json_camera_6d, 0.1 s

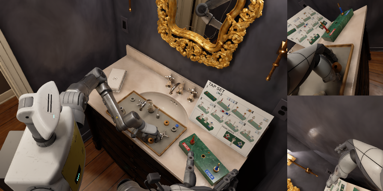R 186 188 638, 51 -54 67, 86 39 -33, 104, tips 9 -10 133, 25 112 135, 7 113 135, -11 113 131. L 46 279 1454, 1 67 74, -100 3 -1, 44, tips 14 -20 134, 25 -81 135, 7 -81 136, -11 -44 71. Base. Camera 1288, -1 -67 -74
{"right": {"position": [0.186, 0.188, 0.638], "rotation": [0.085, -0.742, -0.665, 0.859, 0.393, -0.329], "gripper": 0.104, "thumb": [0.009, -0.010, 0.133], "index": [0.025, 0.112, 0.135], "middle": [0.007, 0.113, 0.135], "ring": [-0.011, 0.113, 0.131]}, "left": {"position": [0.046, 0.279, 1.454], "rotation": [0.025, 0.742, -0.670, -1.000, 0.025, -0.010], "gripper": 0.044, "thumb": [0.014, -0.020, 0.134], "index": [0.025, -0.081, 0.135], "middle": [0.007, -0.081, 0.136], "ring": [-0.011, -0.044, 0.071]}, "base": [0.000, 0.000, 0.000]}

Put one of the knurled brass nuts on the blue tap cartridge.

{"right": {"position": [0.186, 0.188, 0.638], "rotation": [0.084, -0.742, -0.665, 0.859, 0.392, -0.329], "gripper": 0.104, "thumb": [0.009, -0.010, 0.133], "index": [0.025, 0.112, 0.135], "middle": [0.007, 0.113, 0.135], "ring": [-0.011, 0.113, 0.131]}, "left": {"position": [0.046, 0.279, 1.455], "rotation": [0.026, 0.742, -0.670, -1.000, 0.026, -0.010], "gripper": 0.042, "thumb": [0.014, -0.022, 0.134], "index": [0.025, -0.079, 0.135], "middle": [0.007, -0.079, 0.136], "ring": [-0.011, -0.044, 0.071]}, "base": [0.000, 0.000, 0.000]}
